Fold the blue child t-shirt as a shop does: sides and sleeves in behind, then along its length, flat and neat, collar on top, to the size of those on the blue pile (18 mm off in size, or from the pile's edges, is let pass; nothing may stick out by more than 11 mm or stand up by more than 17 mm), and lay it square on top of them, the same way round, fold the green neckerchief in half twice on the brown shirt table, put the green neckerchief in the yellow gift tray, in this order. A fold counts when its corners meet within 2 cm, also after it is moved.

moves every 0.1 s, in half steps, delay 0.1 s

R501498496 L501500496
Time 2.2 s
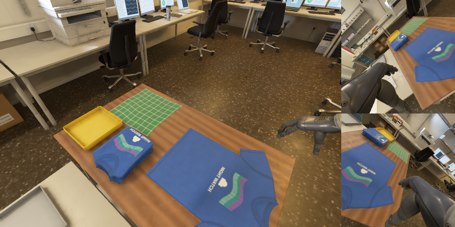C542 R615622343500600500426500567096t515488623i521606624m504606625r487607622l472604602e648627278 L546612248500600499574500433096t515512623i521394624m504394625r487393622l472396602e621611223

B500498500
B501493500
B501485500
L504498503 B502477500
B502470500
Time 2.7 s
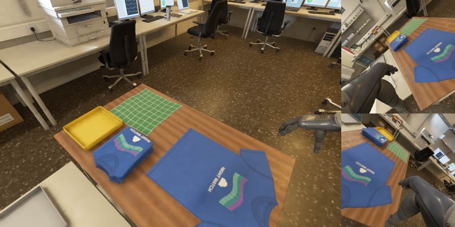C542 R618621347500600500426500567096t515488623i521606624m504606625r487607622l472604602e651627283 L549613251500600500574500433096t515512623i521394624m504394625r487393622l472396602e624611227

B503464500
R504500503 B503459500
B504453500
B504448500
B505444500
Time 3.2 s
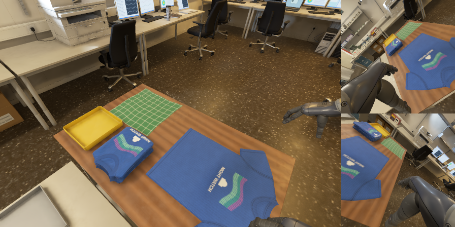C542 R633621366500600500426500567096t515488623i521606624m504606625r487607622l472604602e666627302 L564612271500600500574500433096t515512623i521394624m504394625r487393622l472396602e639611246

B505441499
B505438499
B505436500
B505435500
B505435500
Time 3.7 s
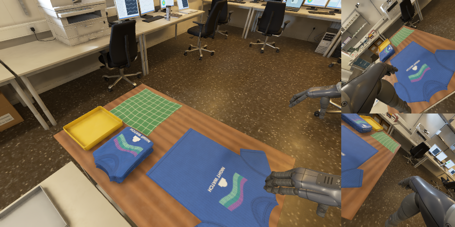C542 R655622394500600500426500567096t515488623i521606624m504606625r487607622l472604602e687627329 L585612299500600499574500433096t515512623i521394624m504394625r487393622l472396602e660611274

B505436500
B505438500
B505440500
B505443500
B504447500
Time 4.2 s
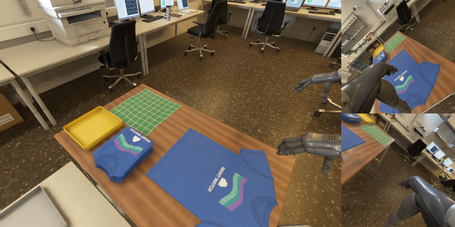C542 R675622421500600499426500567096t515488623i521606624m504606625r487607622l472604602e708627356 L606612325500600499574500433096t515512623i521394624m504394625r487393622l472396602e680611300

B504452500
B504458500
B503464500
B502470500
B502476500
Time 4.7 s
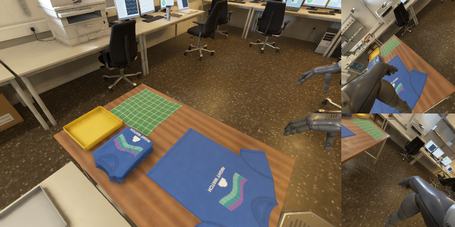C542 R689622438500600499426500567096t515488623i521606624m504606625r487607622l472604602e721627373 L620612343500600499574500433096t515512623i521394624m504394625r487393622l472396602e694611318

B501484499
B501491499
B500496501
B500496505
B500492511
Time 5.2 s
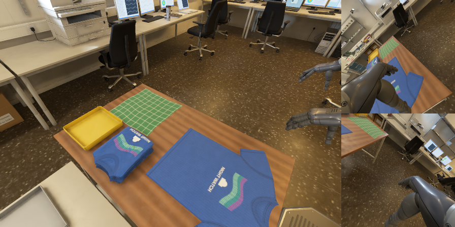C542 R691622442500600500426500567096t515488623i521606624m504606625r487607622l472604602e724627377 L622612346500600499575500433096t515512623i521394624m504394625r487393622l472396602e697611322

B501486517
B501480523
B501476528
B501471533
B502467538
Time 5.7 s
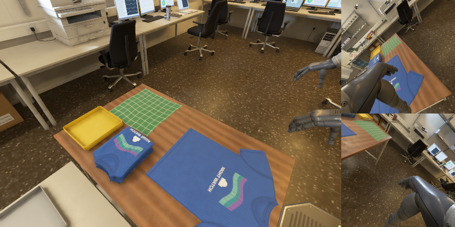C542 R685622447500600500420500560096t515488623i521606624m504606625r487607622l472604602e723627386 L625612345500600499580500440096t515512623i521394624m504394625r487393622l472396602e701611328

B503463544
B503459549
B503455553
B504451557
B505448562
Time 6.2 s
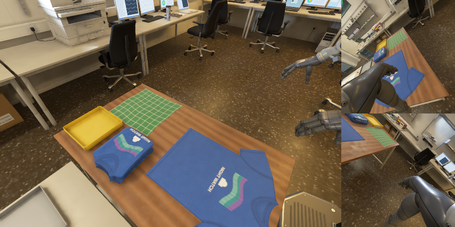C542 R670622455500600500410500543096t515488623i521606624m504606625r487607622l472604602e719627402 L630612344500600499590500457096t515512623i521394624m504394625r487393622l472396602e709611341

B505445566
B505442568
B505440571
B506438573
B506436575
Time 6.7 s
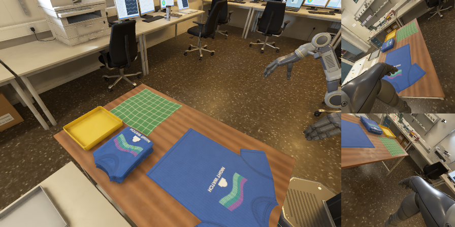C542 R649622461500600500402500521096t515488623i521606624m504606625r487607622l472604602e711627419 L637612344500600499598500479096t515512623i521394624m504394625r487393622l472396602e713611357

B506434577
B506434579
B507433580
B507433579
B507433579
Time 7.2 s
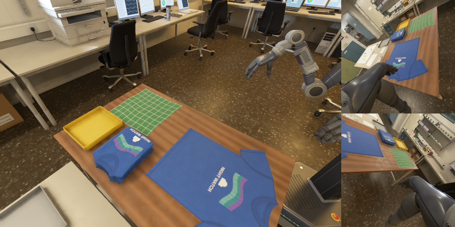C542 R620622461500600500401500488096t515488623i521606624m504606625r487607622l472604602e690627443 L646612346500600500599500512096t515512623i521394624m504394625r487393622l472396602e714611386

B506434579
B506434578
B506435576
B506437574
B506440572
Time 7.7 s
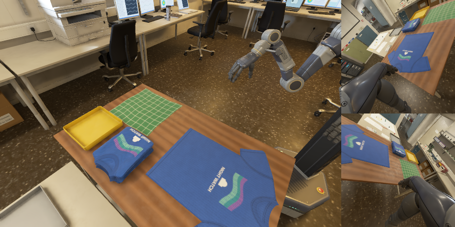C542 R595622453500600500408500460096t515488623i521606624m504606625r487607622l472604602e667627456 L653612351500600500591500540096t515512623i521394624m504394625r487393622l472396602e706611408

B505442570
B505444567
B505446563
B504450559
B503454555
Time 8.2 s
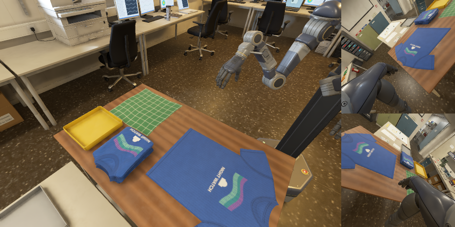C542 R576622440501600500421500438096t515488623i521606624m504606625r487607622l472604602e645627461 L658612356501600500579500562096t515512623i521394624m504394625r487393622l472396602e695611424

B503457550
B503461545
B502466541
B502470536
B501474530
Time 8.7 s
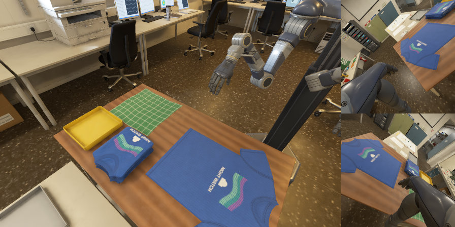C542 R565622429501600500433500426096t515488623i521606624m504606625r487607622l472604602e630627461 L660612360501600500567500574096t515512623i521394624m504394625r487393622l472396602e686611434

B501479524
B500484518
B500489513
B500494507
B502497502
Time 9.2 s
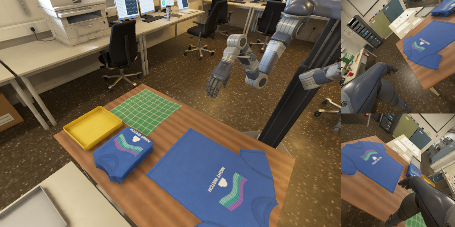C542 R562622425501600500438500422096t515488623i521606624m504606625r487607622l472604602e624627461 L661612362501600500562500578096t515512623i521394624m504394625r487393622l472396602e681611437

B508494500
B516487500
B525479500
B533472500
B539466500
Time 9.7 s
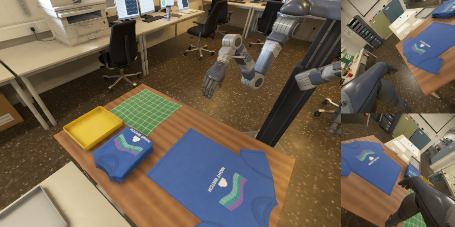C542 R550621422500600500438500422096t515488623i521606624m504606625r487607622l472604602e611627458 L649612359500600500562500578096t515512623i521394624m504394625r487393622l472396602e668611434

B544461501
B548459501
B549458500
B549458500
B547459500
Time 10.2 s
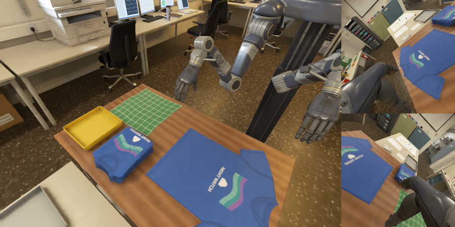C542 R515622415500600500438500422096t515488623i521606624m504606625r487607622l472604602e578627452 L615612352501600500562500578096t515512623i521394624m504394625r487393622l472396602e635611428

B544462500
L506498501 B539466500
B533472500
B525479500
B517486500
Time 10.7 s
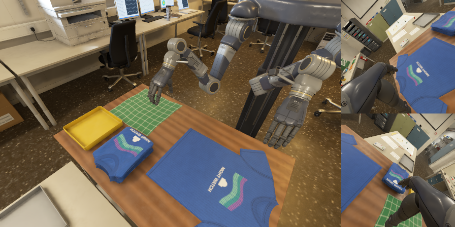C542 R489622410501600500438501422096t515488623i521606624m504606625r487607622l472604602e552627447 L588612347501600500562499578096t515512623i521394624m504394625r487393622l472396602e609611423

B508493500
hold
hold
hold
hold
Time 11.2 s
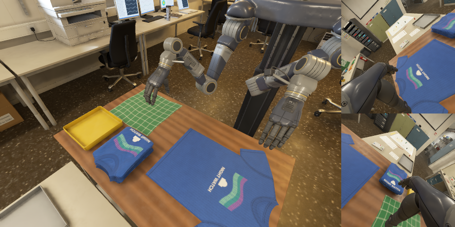C542 R488621410500600500438500422096t515488623i521606624m504606625r487607622l472604602e550627446 L587612347500600500562500578096t515512623i521394624m504394625r487393622l472396602e607611423

hold
hold
hold
hold
hold
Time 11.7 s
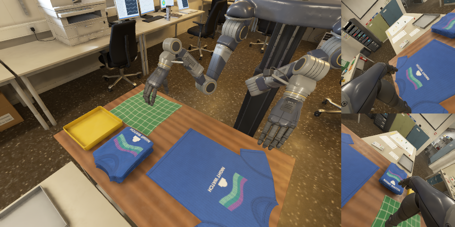C542 R487622410500600500438500422096t515488623i521606624m504606625r487607622l472604602e549627446 L586612347501600500562500578096t515512623i521394624m504394625r487393622l472396602e606611423

R503502492t500501500i500499500m500499500r500499500 L501504492i500501500m500501500r500501500
R505506483t500503501i500497501m500497500r500497500l500498501 L499510482t500498501i500503501m500503500r500503500l500502501
R507514469t500510503i500494502m500495500 L495518467t500492502i500504501
R509518455t500504501i500496501r500497500l500498501 L493526454t500497501i500504501m500503500r500503500
R511524443t500504501m500501500r500497500l500498501 L491534440t500494502i500505501m500502500r500504500l500502501
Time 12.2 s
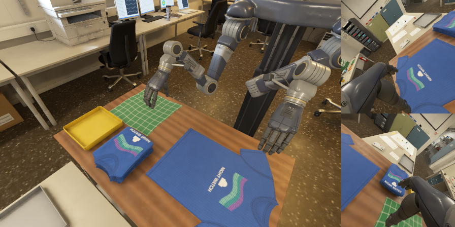C542 R488625404501600500438500422091t515495625i521600626m504602625r488603622l472602603e551627446 L585616340501600500562499578094t515507624i521399625m504397625r488396622l472398603e606611419

R512530435t500509502i500495501m500500501r500494500l500496502 L489540431t500486503i500509502m500505501r500507500l500505503
R512536427t500503500i500502499m500495500l500498501 L486546423t500497500i500504500m500505500r500505500l500503502
R512538423t500500499i500500498m500491500r500495500l500495502 L485552419t500497499m500505500r500505500l500506503e493496454
R511540421i500499497m500491499r500495500l500496502 L485556415t500505498i500499499m500504500r500505500l500503501e494494450
R511542419t500503499i500496498m500495500r500495500l501492504 L483556414t500498499i500502499m500505500r500505500l501504502e497494445
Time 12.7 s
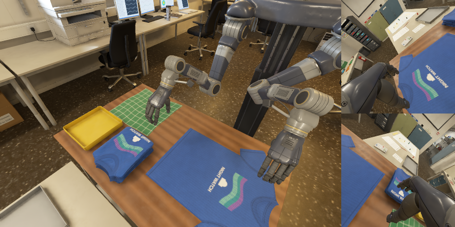C542 R490635384501600500438501422081t515498625i521593626m504595625r488595622l472596606e555627442 L581630319501600501562499578081t515501625i521405626m504403626r488405622l472405607e604611406

R510544423t500503499i500499499m500495500r500495500 L483556416m500505500r500505500l501505502e499496443
R510544427t500507500i500495500m500495500r500495500l501493502 L484556421t500493500i500507500m500508500r500505500l500505502e501494443
R509544433i500494500m500495500r500495500l500496501 L487556429497500504500t500497500m500505500r500505500e504494448
R505542440t500505500m500495500r500495500l500496500 L488554437t500497500i500505500m500505500r500505500l500505501
R503540454t500504500i500496500m500495500r500495500 L490550450t500497500i500504500m500505500r500505500
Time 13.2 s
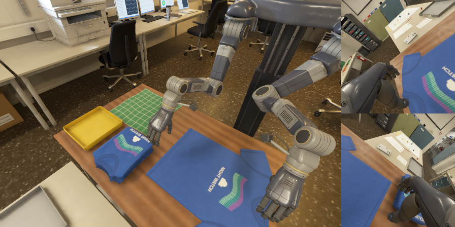C542 R492648364501600501438501422067t515505625i521586625m504587625r488587622l473587609e556625437 L577646298500600501562499578068t515496625i521412626m504412626r488413622l473412610e605609391

R499540465t500504500i500496500m500495500r500495500l500497500 L490546460i500504500m500505500r500505500l500503500
R498540473t500504500 L492544472t500497500i500505500m500504500r500503500
R497540481t500504500i500497500m500497500r500497500l500498500 L495544481t500497500i500505500m500504500r500503500l500502499
R496542485t500504500 L497548483t500497500i500503500
R496544487t500508500i500495500m500497500r500498500l500498500 L499550484t500497500i500502500r500502500l500502500
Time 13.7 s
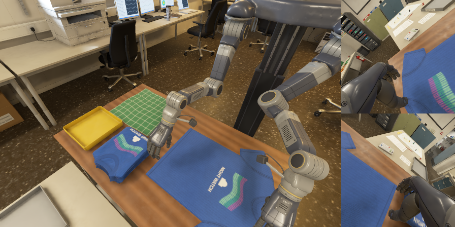C542 R492658357501600500438501422056t515511624i521582625m504582625r488582622l473584609e556624436 L575657290500600500562500578058t515492625i521419626m504419626r488418622l473416609e607610385

R496544487500500502500t500502500i500498500m500498500 L498546488t500496500m500501500
R496538489t500506500i500496500m500498500 L500540490t500496500i500501500m500501500
R499526494t500499500i500501500r500499500 L499528494t500498500i500501500
R500516498i500501500 L501518496t500492499i500506499m500503499
R500508500 L500508500t500498500i500501500m500501500
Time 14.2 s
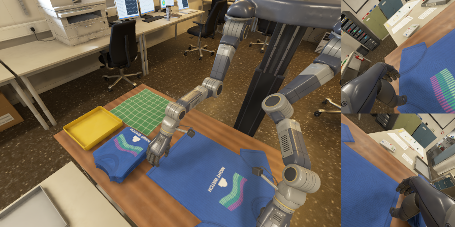C542 R490669353500600500438500422049t515515625i521579625m504579625r488580622l473582609e555623435 L574669287500600500563500578050t515486625i521422625m504421625r488420622l473418609e611611381

Li500499500
Rm500501500 Lm500499500
hold
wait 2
R504496503 L504496503
hold
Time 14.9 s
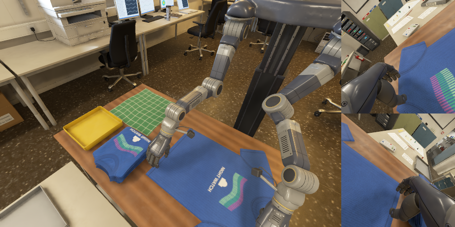C542 R490669353500600500438500422050t515514624i521579625m504580625r488580622l473582609e555623435 L574669287500600500562500578049t515485625i521421625m504421625r488420622l473418609e611611381

hold
hold
R502500502 L502500502
R502504502 L502504502
R502508502 L500508502
R502510502 L500510502
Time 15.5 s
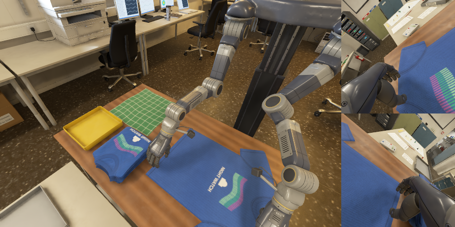C542 R490670353500600500438500422050t515514624i521579625m504580625r488580622l473582609e555623435 L574670287500600500562500578049t515485625i521421625m504421625r488420622l473418609e611612381

R502512502 L499512504e497496495
R502514502 L499514504
R502514502 L499512504
R502512502 L502510502
R502508500 L502508502
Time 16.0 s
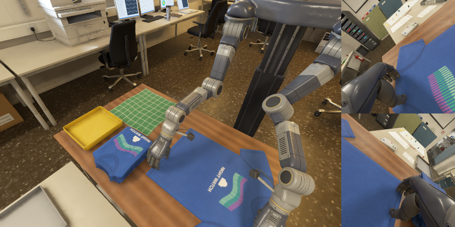C542 R490674354500600500438500422050t515514624i521579625m504580625r488580622l473582609e555624435 L573674287500600500562500578049t515485625i521421625m504421625r488420622l473418609e611612381

R502504500 L502506502
hold
R502500502 Lt500501500
hold
hold
Rm500499500 Lt500501499
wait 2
R502502502 L500500502
L502502502
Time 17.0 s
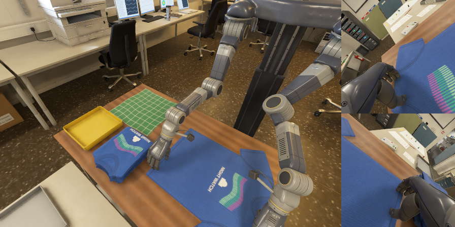C542 R490675353500600500438500422050t515514624i521579625m504579625r488580622l473582609e555624435 L573675288500600500562500578050t515486624i521421625m504421625r488420622l473418609e611612380

R502504502 L502502502
Rm499500500 Lt499501501
Ri501500500
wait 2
Rt500504500i500498500m500499500r500494500l500494500 Lt500496500i500502500m500501500r500506500l500506500
Rt501512499i499494500m501497500 Lt501488499i500506500m500503500
Rt501520497i499490499m501495499l500495500 Lt501480496i500510499m500505499r500505500
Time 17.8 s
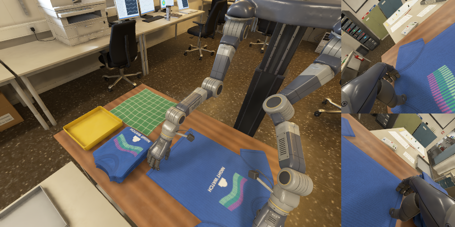C542 R490675354500600500438500422046t515517624i521577625m504578625r488576622l473577609e555623435 L573675288500600500562500578045t515483624i521423625m504422625r488424622l473423610e611612380

Rt501519496i500490499m500494499r500496500l500497500 Lt501481496i500510498m500506499r500504500l500503500
Rt500511498i500492499m500494500r500495500l500495500 Lt501489498i500508499m500506500r500505500l500505500
Rt500502500i500496500r500494500l500494500 Lt500499501i500503500r500506500l500506500
Rt500497501m500497500r500494500l500494500 Lt500504502r500506500l500506500
Rt499496501m500498500r500495500l500495500 Lm500502500r500505500l500505500
